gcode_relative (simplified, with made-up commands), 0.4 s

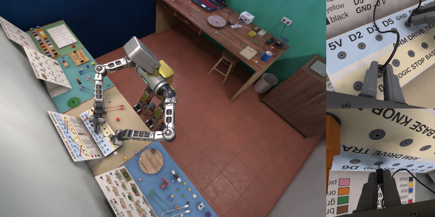R 615 40 73, 55 50 -67, -67 74 0, 11. L 556 173 76, 52 -45 -73, -66 -75 -1, 11. Base. Camera 517 623 1245, -34 -32 -88, -78 62 8

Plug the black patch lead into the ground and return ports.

T1 G91 G1 X0.8 Y0.5 Z-3.6 A0.0 B0.0 C0.0 S0.0
T2 G91 G1 X0.7 Y0.0 Z-4.0 A0.0 B0.0 C0.0 S0.0
